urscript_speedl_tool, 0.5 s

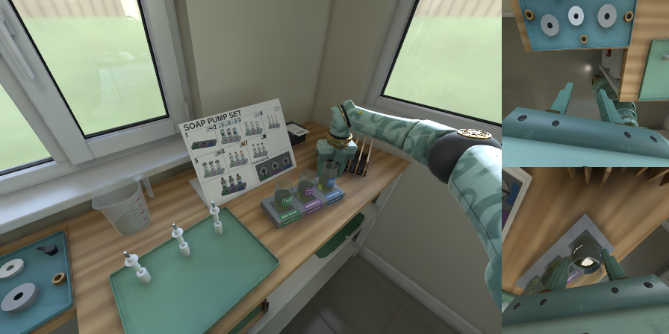R 270 451 560, 0 100 0, 100 0 -2, 57. L -495 325 34, -1 100 0, 91 1 40, 46. Base. Head -24 37. Camera 551, 0 60 80, 100 0 0

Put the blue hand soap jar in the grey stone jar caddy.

speedl(in_tool([-0.001, 0.000, 0.000, 0.00, 0.00, 0.00]), a=5) # right
rq_move(86) # right
speedl(in_tool([0.000, 0.000, 0.000, 0.00, 0.00, 0.00]), a=5) # left
rq_move(149) # left
set_base([0.000, 0.000, 0.000])
set_head([0.00, 0.00])
